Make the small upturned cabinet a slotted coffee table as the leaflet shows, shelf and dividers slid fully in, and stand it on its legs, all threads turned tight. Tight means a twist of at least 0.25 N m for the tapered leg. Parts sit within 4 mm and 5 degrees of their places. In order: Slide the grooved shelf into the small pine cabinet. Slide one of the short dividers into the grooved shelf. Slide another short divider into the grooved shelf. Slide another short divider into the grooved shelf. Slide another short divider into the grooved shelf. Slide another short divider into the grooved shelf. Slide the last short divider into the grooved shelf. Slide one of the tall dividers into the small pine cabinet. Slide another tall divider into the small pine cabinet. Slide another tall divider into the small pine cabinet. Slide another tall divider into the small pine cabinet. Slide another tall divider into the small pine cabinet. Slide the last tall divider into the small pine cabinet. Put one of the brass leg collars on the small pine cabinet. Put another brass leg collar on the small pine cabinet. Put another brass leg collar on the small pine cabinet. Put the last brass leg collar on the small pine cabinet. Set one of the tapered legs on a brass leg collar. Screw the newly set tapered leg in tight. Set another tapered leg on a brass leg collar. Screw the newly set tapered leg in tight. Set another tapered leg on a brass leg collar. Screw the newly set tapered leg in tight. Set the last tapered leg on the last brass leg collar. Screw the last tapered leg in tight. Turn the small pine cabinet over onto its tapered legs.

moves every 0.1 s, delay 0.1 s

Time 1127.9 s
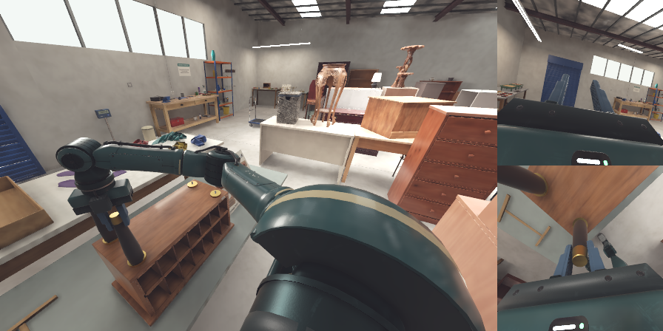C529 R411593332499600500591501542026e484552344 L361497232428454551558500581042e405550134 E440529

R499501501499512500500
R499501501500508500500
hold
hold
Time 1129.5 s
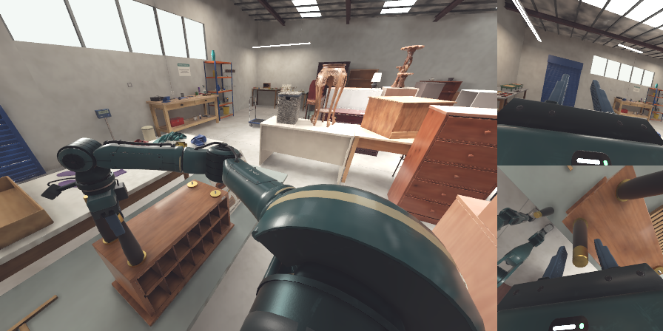C529 R411593332499600500428499569053e485550344 L361498232428454551558500581042e405550134 E440529

R500500500500470500500
hold
hold
hold
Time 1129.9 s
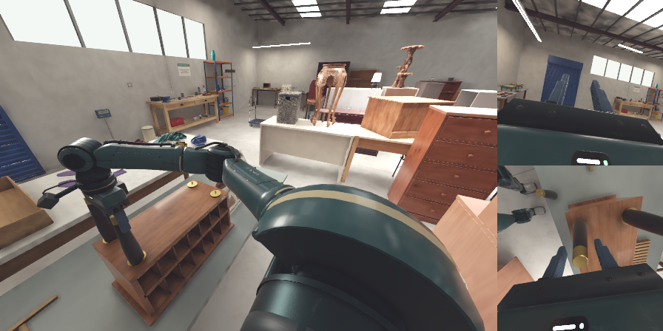C529 R411593332499600499412499548053e485550344 L361498232428454551558500581042e405550134 E440529

R495498491
R490498480
R488502470
R491509466
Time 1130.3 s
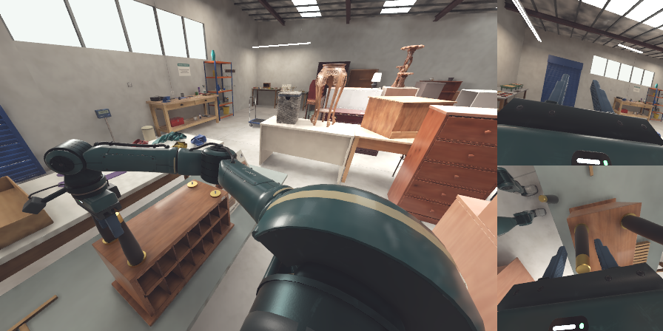C529 R408593325499600499412499548053e480550341 L361498232428454551558500581042e405550134 E440529

R500523467e493510494
R508535472501500500500e502516499
R513540475e504520500
R514541474500501500500e504521499
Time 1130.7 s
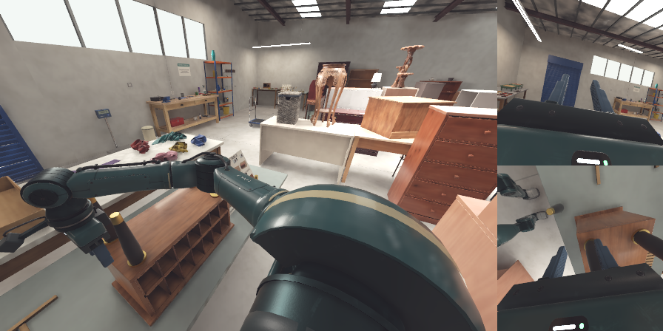C529 R410606312499600500412499548053e479556340 L361498232428454551558500581042e405550134 E440529

R513541474
R513541474
R513541474500501499500
R513540475
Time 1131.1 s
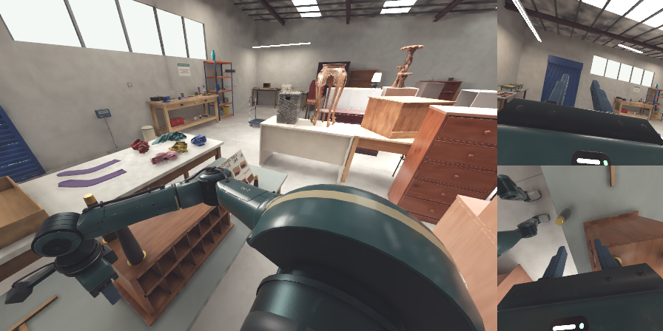C529 R416624300499600501413499550053e480566338 L361497232428454551558500581042e405550134 E440529

R513538475
R511535477
R509526483
R506517489500501500500
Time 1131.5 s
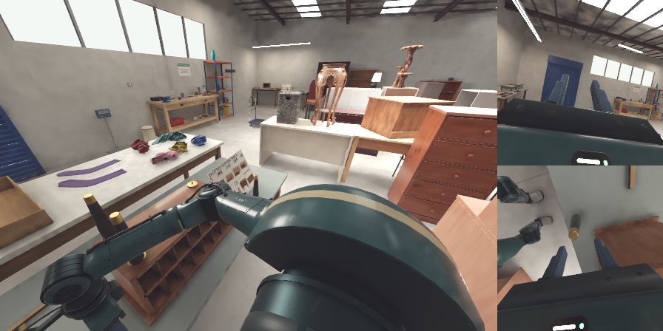C529 R421639291500600501413500550053e481574334 L361498232428454551558500581042e405550134 E440529

R503509494
hold
hold
hold
R502510499499500500500
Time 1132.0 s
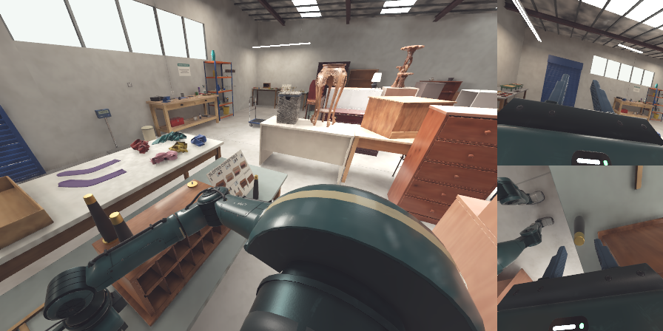C529 R421641289500600501414500550053e481576333 L361498232428454551558500581042e405550134 E440529

R503520497
R503528497499500500500e502509496
R501530498
R500528500
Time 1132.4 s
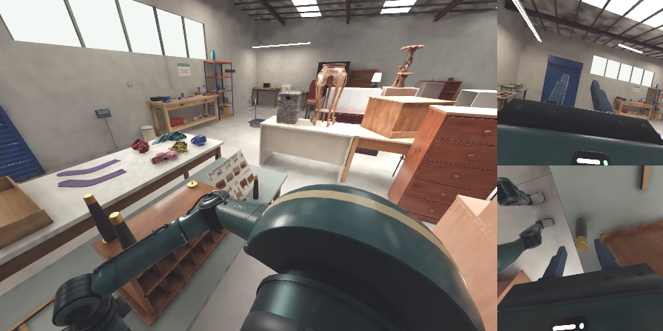C529 R422650288500600499414501550053e481580331 L361498232428454551558500581042e405550134 E440529

R500524500
R500518499
R500513500
R500507500
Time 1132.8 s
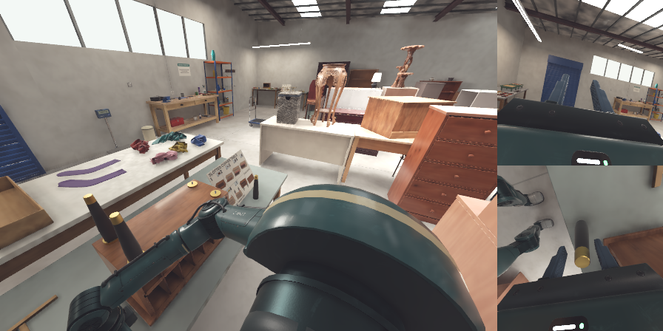C529 R423660288500600499414501550053e481583329 L361498232428454551558500581042e405550134 E440529

hold
hold
R500500500500500500460
R500500500500500500460
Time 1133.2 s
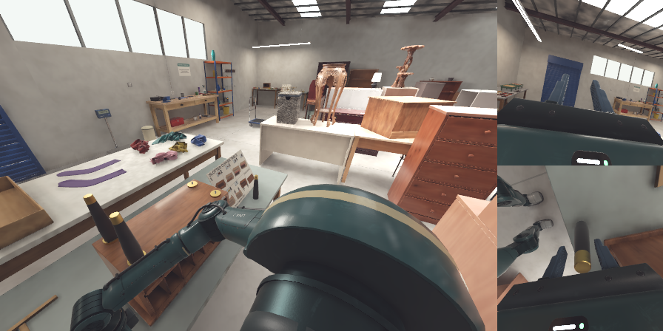C529 R423661288500600499414500550052e482584329 L361498232428454551558500581042e405550134 E440529

R500500500500500500460
R500500500500500500461
hold
hold
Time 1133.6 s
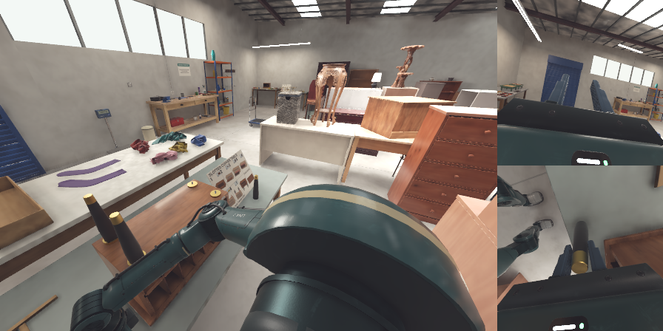C529 R423661288500600499414500550028e482584329 L361498232428454551558500581042e405550134 E440529

hold
hold
R500489500
R502478500
R510472500
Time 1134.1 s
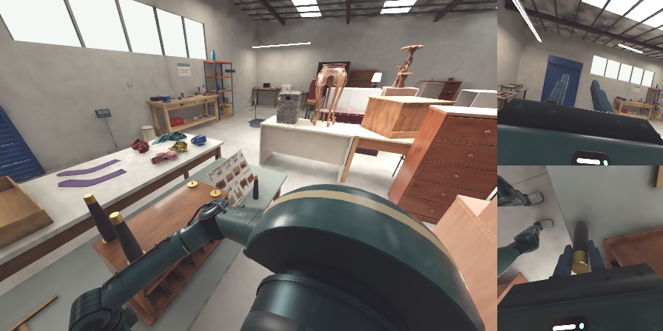C529 R423656288500600499414500550028e482582330 L361498232428454551558500581042e405550134 E440529

R521473499
R534478497
R544483496
R548487496
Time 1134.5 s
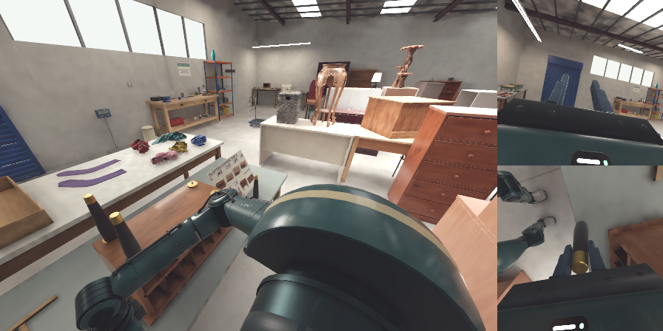C529 R436647287499600499414500550028e490579338 L361498232428454551558500581042e405550134 E440529

R544488496e524494516
R534491496
R523494497
R512497499
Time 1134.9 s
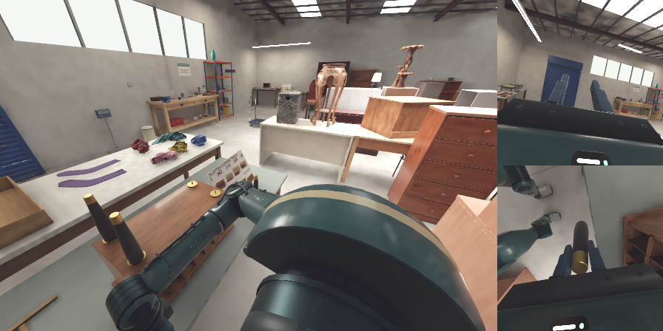C529 R451642285500600499414500550028e498577343 L361498232428454551558500581042e405550134 E440529

hold
R500500500
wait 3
B500499500
B501497500
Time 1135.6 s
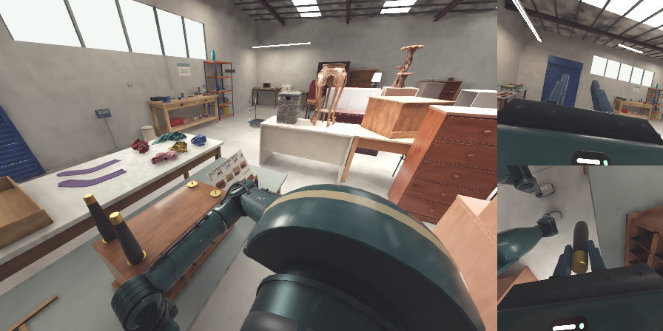C529 R452642286500600499414501550028e499577344 L361498232428454551558500581042e405550134 E440529

B502494500
B503490500
B503486501
B504483501
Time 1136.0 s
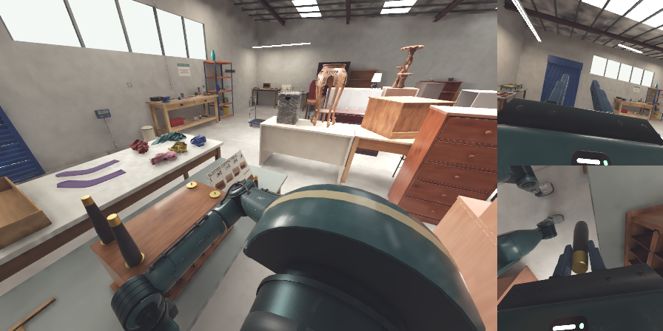C529 R452642286500600499414501550028e499577345 L361498232428454551558500581042e406550135 E440529

B505480501
B506478501
B507475501
B507472501
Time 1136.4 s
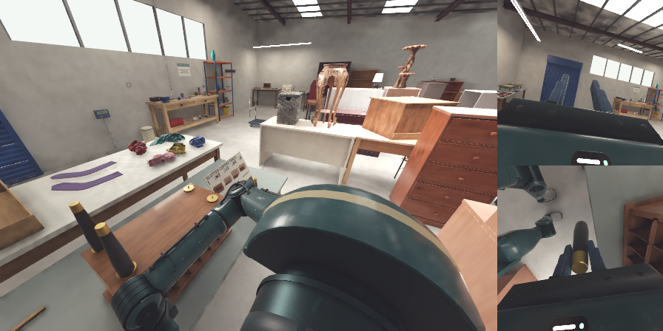C529 R452642286500600499414501550028e499577345 L361498232428454551558500581042e406550136 E440529

B508470501
B508468501
B509466501
B509465501
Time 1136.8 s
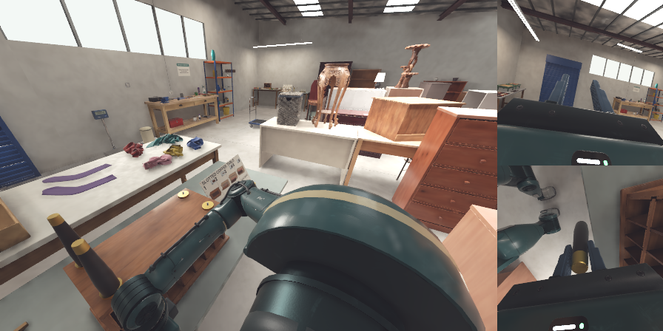C529 R452642286500600499414501550028e500577346 L361498232428454551558500581042e406550136 E440529

B510463502
B510462502
B510461502
B510461501
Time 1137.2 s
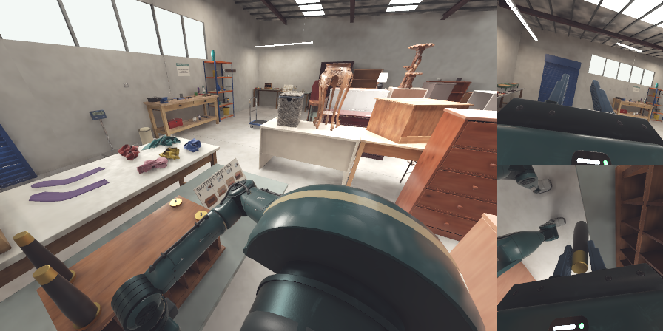C529 R452642286500600499414501550028e500577346 L361498232428454551558500581042e406550136 E440529

B510462501
B510462501
B510462502
B509462502
